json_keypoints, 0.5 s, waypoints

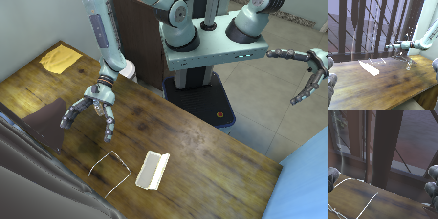R 522 -622 200, 83 -45 -34, -46 -89 7, 145, tips 0 -84 177, 15 83 178, -15 83 178. L 510 89 334, 16 -98 -7, -95 -18 25, 152, tips 0 92 177, 15 -91 178, -15 -91 178. Camera 930 -390 904, -53 7 -84, 17 99 -2
{"right": {"points": [422.8, -568.1, 240.4, 559.5, -549.3, 194.3, 484.3, -695.4, 205.7], "thumb": [0.0, -84.0, 177.2], "index": [15.2, 83.3, 178.3], "middle": [-15.2, 83.3, 178.3]}, "left": {"points": [490.5, 206.8, 342.6, 428.2, 73.5, 355.7, 592.1, 103.9, 312.5], "thumb": [0.0, 92.1, 176.5], "index": [15.2, -90.6, 178.0], "middle": [-15.2, -90.6, 178.0]}}

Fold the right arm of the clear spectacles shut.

{"right": {"points": [468.4, -530.4, 223.7, 601.7, -532.7, 164.4, 501.4, -664.6, 176.9], "thumb": [0.0, -84.8, 176.9], "index": [15.2, 83.8, 177.9], "middle": [-15.2, 83.8, 177.9]}, "left": {"points": [490.4, 206.8, 342.8, 428.0, 73.6, 355.9, 592.0, 103.8, 312.7]}}
